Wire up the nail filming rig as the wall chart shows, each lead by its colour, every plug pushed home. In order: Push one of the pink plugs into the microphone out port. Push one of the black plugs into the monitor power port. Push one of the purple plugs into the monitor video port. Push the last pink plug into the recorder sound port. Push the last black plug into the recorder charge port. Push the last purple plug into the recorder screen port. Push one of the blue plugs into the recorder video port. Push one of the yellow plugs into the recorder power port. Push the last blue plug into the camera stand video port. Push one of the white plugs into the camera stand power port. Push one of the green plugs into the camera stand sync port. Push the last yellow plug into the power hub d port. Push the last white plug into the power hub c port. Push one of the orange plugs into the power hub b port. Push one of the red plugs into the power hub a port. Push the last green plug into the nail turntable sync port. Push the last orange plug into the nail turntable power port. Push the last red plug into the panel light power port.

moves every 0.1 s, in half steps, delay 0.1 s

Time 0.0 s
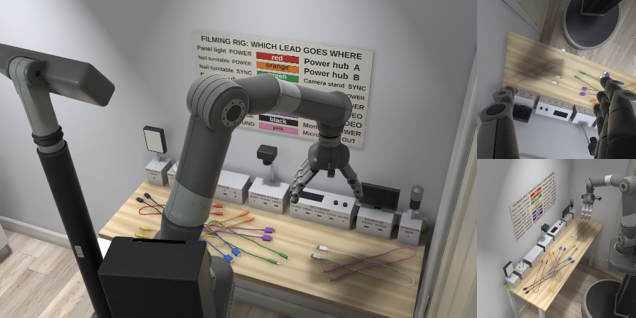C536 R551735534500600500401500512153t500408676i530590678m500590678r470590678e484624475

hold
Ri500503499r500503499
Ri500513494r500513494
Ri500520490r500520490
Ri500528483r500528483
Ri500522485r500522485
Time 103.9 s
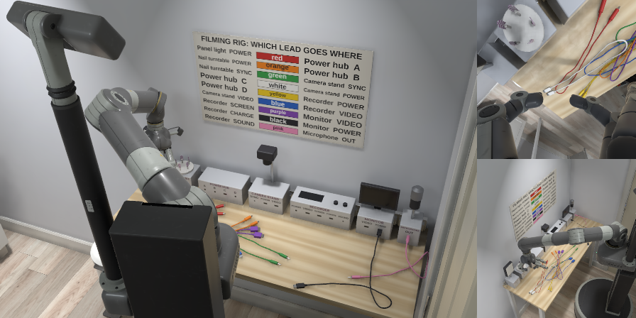C536 R412787632493599493539496408045t500465658i530625657m500533660r470625657e402672552

R571586471t500480518m500517517
R563576475t500476516m500523513
R554568478t500478509m500518504
R547556481m500512501
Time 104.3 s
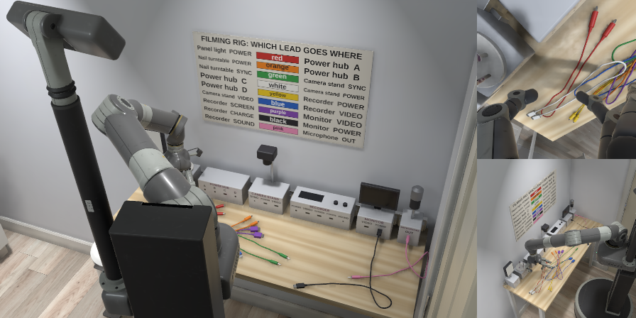C536 R427806626493600493539496408086t500445675i530625657m500555678r470625657e405679557

R541548482
R535540485t500498499
R526532490
R517520493
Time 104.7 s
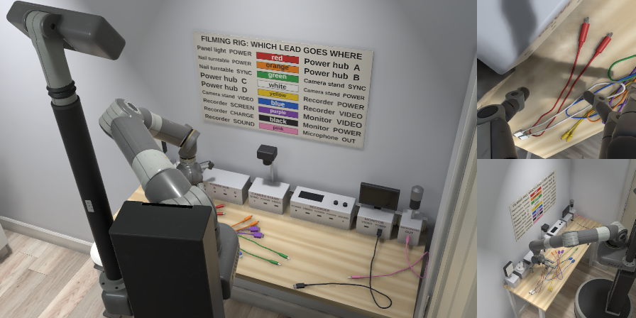C536 R435815623493600493539496408104t500436676i530625657m500562678r470625657e407683559

R511512496
R504506499
hold
hold
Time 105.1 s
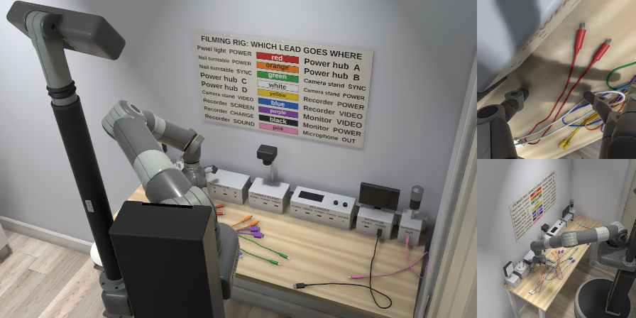C536 R438819622493600493539496408104t500435676i530625657m500563678r470625657e408685561

R500498500
R502498498498500500500
R502496498494500497500
R500494498491500495500
R500492498487500494500
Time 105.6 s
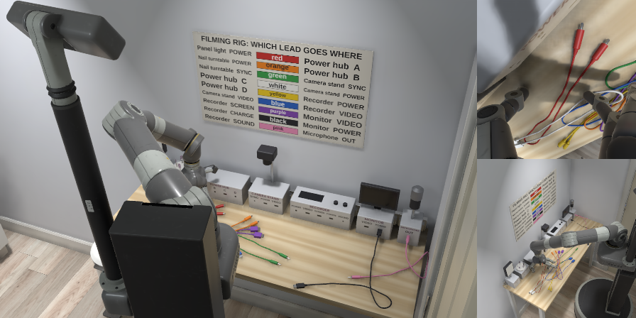C536 R438818621495599490538493408104t500435676i530625657m500563678r470625657e407686561

R501494496485500494500
R503494496485500494500
R503492496486500496500
R503488496488500496500
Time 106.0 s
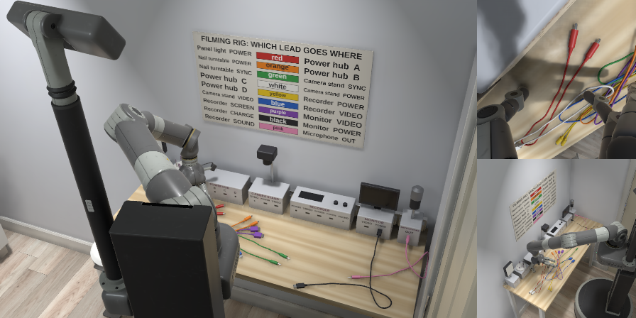C536 R438817620499598481538483409105t500435676i530625657m500563678r470625657e408688562

R503484492492500497500
R504478488496500497500
R506472487
R506472487
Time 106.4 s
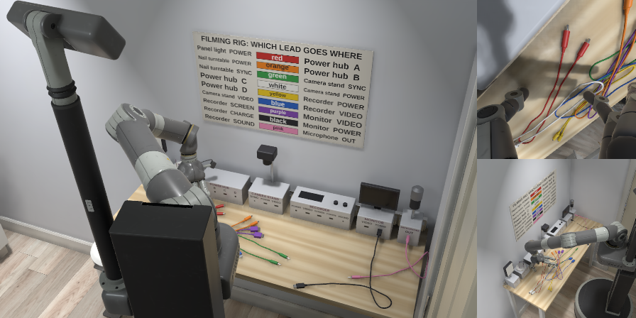C536 R439813619501597475537476410105t500435676i530625657m500563678r470625657e409688562

R506472487
R506474487
R504478490
R503486494
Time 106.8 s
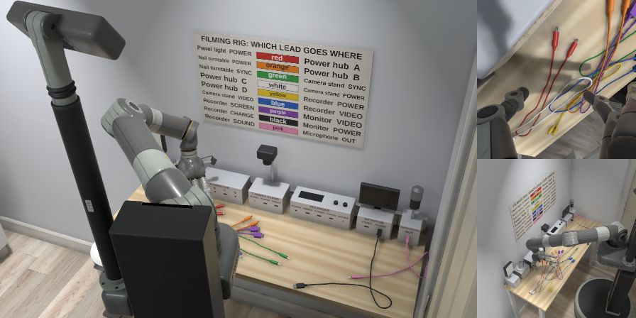C536 R440807616501597475537476410105t500435676i530625657m500563678r470625657e407682560

hold
R500498498
hold
hold
hold
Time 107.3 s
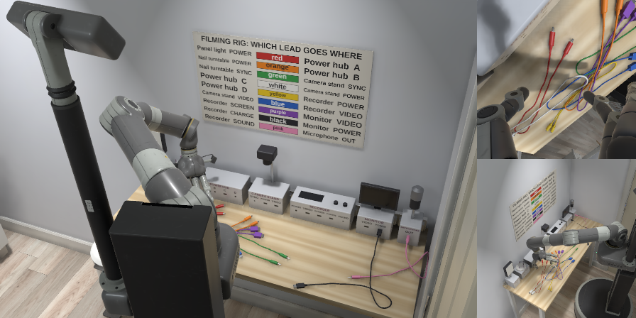C536 R441805615501597475537476410105t500435676i530625657m500563678r470625657e407680559

R501496496500504500500t500510500m500491500
R499494492500508500500t500513500m500487500
R497492483502512500500m500487500
R493490477502518502500m500488496
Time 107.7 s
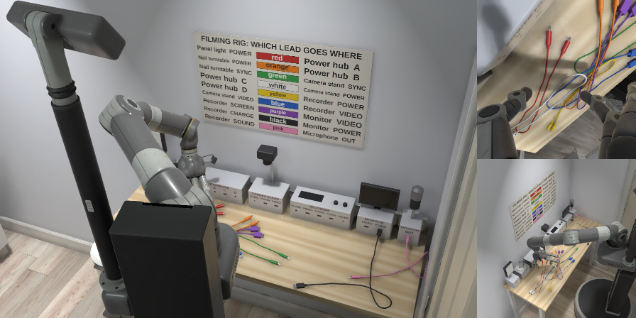C536 R440804614500597475534476409087t500444676i530625657m500554678r470625657e407679559

R493490469502526502500t500504500m500488490
R494492463504530501500t500504500m500487484
R492494458504532501500t500509493m500488486e482474475
R491496454504534501500t500512488m500489492
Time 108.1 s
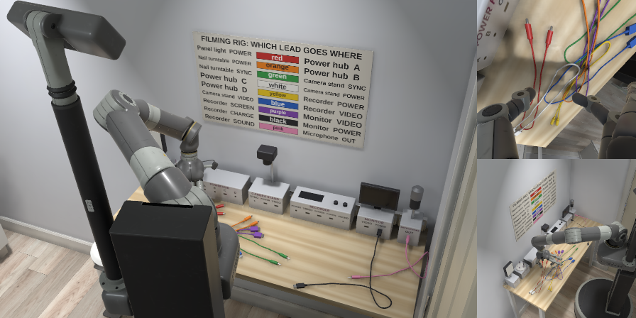C536 R438802605494598479511480403061t500451675i530625657m500535663r470625657e404672554

R491498456504536501500t500512484m500490497
R493498456504536501500t500511487m500489499
R493498456504534499500t500508492m500489500
R489500454504534499500t500506497m500495500
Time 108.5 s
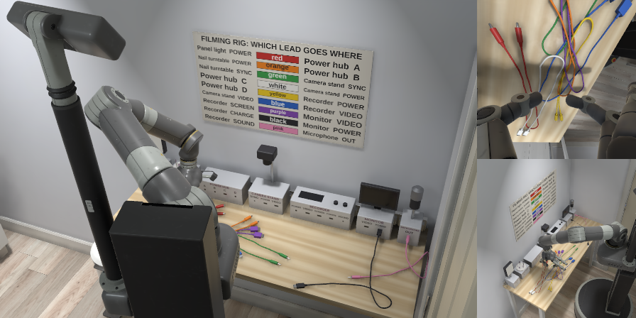C536 R436802595489598485484484403034t500466658i530625657m500523660r470625657e401666548

R489500454504536499500t500505499m500495500
R491500456502536498500t500505501
R491500456502534498500t500505501m500498500
R489500456504534499500t500507501
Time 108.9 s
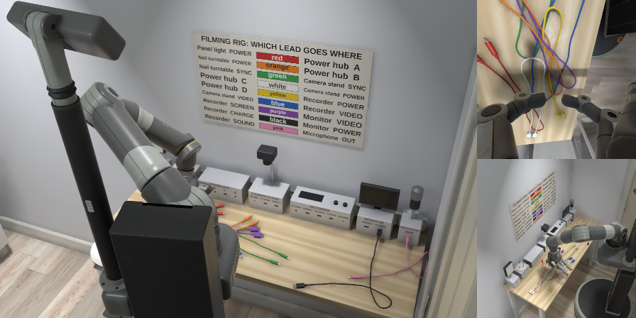C536 R434802587487599491460486409025t500471658i530625657m500518660r470625657e399661544

R489500454504534499500t500506500
R489502454502534498500t500505500e486482472
R491506456503534496500t500501500e484488471
R491512456503534496500t500501499i500498502m500497499r500499501e486490476
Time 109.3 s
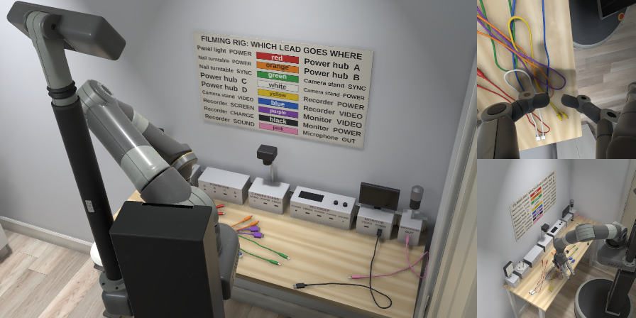C536 R431802577487599498437490423018t500477658i530625657m500518660r470625657e397656538

R489518456503536496500t500503500i500500501m500499500r500500499e487494480
R489522456503534496500t500502499i500499501m500498499r500499500e485500481
R490526458503534496500t500502500i500500499m500501500r500501499e484506485
R490526458503532496500r500503497e484510487
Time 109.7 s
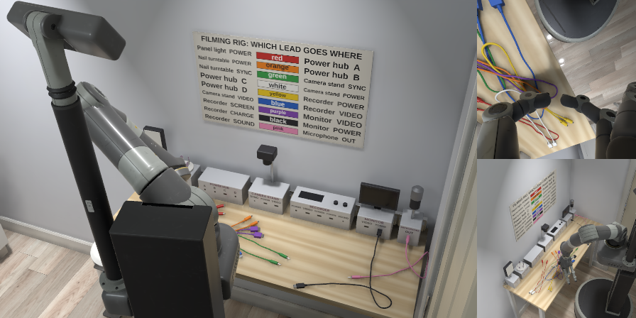C536 R429808566491599504416494445015t500479658i530623659m500517660r470620661e393655532

R491522464502526498500t500501500i500503497r500503497e484510487
R494518473502520498500r500505496
R497514483500514498500r500503497
R498508490500508500500
